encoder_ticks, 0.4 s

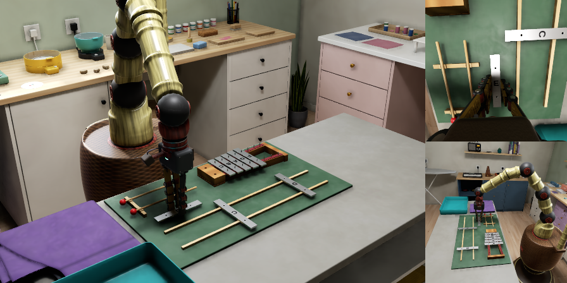R joints 17 24 9 94 0 53 -107, 612 -173 34, 0 1 -100, 100 0 0, 21. Torso joints 26. Base. Camera 1610 -793 789, -72 54 -44, 60 80 -1
2239,2317,2150,3117,2053,2652,831,21,26,0,0,2048

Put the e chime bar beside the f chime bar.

2181,2252,2141,3152,2053,2690,1040,13,26,0,0,2048
